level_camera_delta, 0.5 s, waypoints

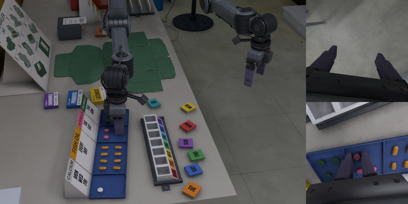R -116 852 1018, 0 100 0, 2 0 -100, 23. L 379 764 1211, 0 100 0, 61 0 80, 94. Base. Camera 1669, 0 59 81, 100 0 0

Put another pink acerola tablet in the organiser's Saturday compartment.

R500496500500500500490 L500500500 B500500500
